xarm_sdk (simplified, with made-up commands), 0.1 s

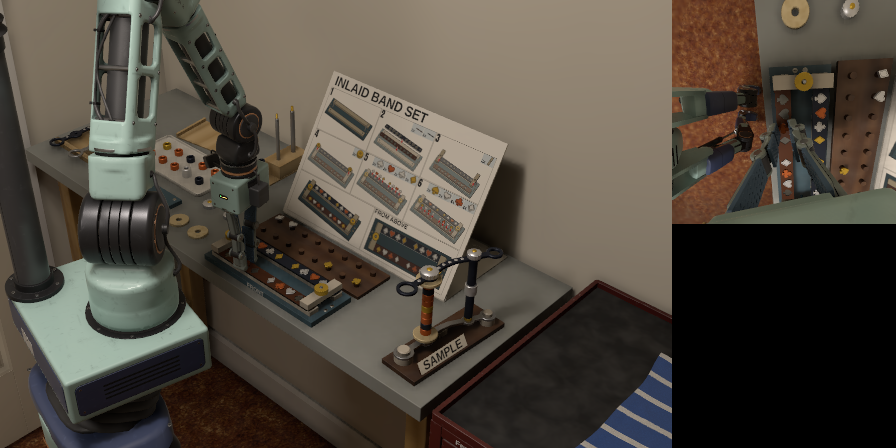R 304 172 48, 0 0 -100, 91 42 0, 17. Base. Camera -340 -1125 1093, 45 69 -56, 84 -54 0
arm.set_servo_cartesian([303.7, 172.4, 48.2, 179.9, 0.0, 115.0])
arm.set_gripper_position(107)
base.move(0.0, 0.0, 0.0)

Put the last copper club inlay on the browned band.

arm.set_servo_cartesian([304.3, 172.3, 46.6, 180.0, -0.1, 115.1])
arm.set_gripper_position(92)
base.move(0.0, 0.1, 0.0)
